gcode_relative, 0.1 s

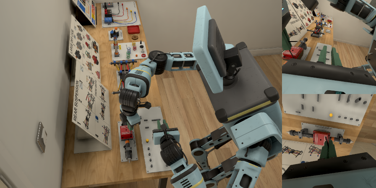R 564 40 154, 0 0 -100, -39 92 0, 2. L 419 57 188, 1 -96 -28, -100 -1 -1, 16. Base. Camera 603 755 1147, -8 -68 -73, -99 12 0

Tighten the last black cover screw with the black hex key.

T1 G91 G1 X-0.2 Y0.9 Z0.0 A0.0 B0.0 C11.6 S0.0
